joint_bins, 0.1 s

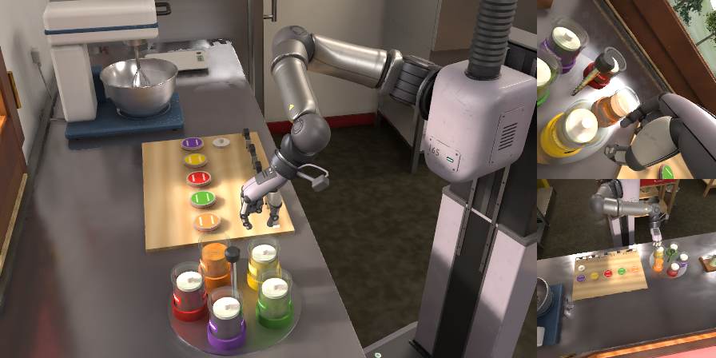R joints 111 37 70 110 -114 -79 96, 524 -67 988, 0 0 -100, 94 -34 0, 16, tips 13 20 104, 12 60 105, 6 38 58, -8 35 51. Torso joints 768. Base. Camera 964 690 1658, -44 -72 -55, -85 52 0

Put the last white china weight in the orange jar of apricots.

132 145 123 138 125 131 122 48 128 128 128 128 128 128 128 128 128 128 128 129 128 128 128 128
